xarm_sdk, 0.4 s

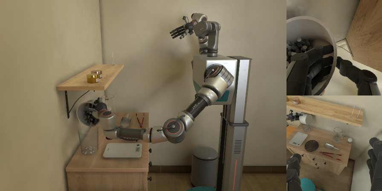R 226 -381 667, 81 22 -54, 34 -93 13, 126, tips 0 -75 145, 23 74 147, 0 74 147, -23 74 147. L 761 169 289, 47 -87 10, -42 -12 90, 0, tips 0 7 142, 23 -10 145, 0 -7 145, -23 -8 145. Base. Camera 440 1442 677, 3 -97 -26, -100 -3 -1
right.set_servo_cartesian([226.4, -380.7, 667.3, 166.1, -56.5, 31.8])
right.set_gripper_position(850)
right.move_thumb(0.0, -75.3, 145.1)
right.move_index(23.0, 73.6, 146.7)
right.move_middle(0.0, 73.6, 146.7)
right.move_ring(-23.0, 73.6, 146.7)
left.set_servo_cartesian([760.8, 169.1, 289.5, 83.5, -25.0, 31.3])
left.set_gripper_position(0)
left.move_thumb(0.0, 7.3, 141.6)
left.move_index(23.0, -9.9, 145.1)
left.move_middle(0.0, -7.3, 144.6)
left.move_ring(-23.0, -8.4, 145.2)
base.move(0.0, 0.0, 0.0)

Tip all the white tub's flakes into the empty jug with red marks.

right.set_servo_cartesian([226.0, -380.7, 667.4, 166.0, -56.5, 31.8])
left.set_servo_cartesian([762.2, 179.0, 289.9, 79.0, -21.7, 32.5])
left.move_thumb(0.0, -12.0, 130.4)
left.move_index(23.0, 7.5, 137.2)
left.move_middle(0.0, 5.5, 138.5)
left.move_ring(-23.0, 2.1, 140.4)
base.move(0.0, 0.2, 0.0)
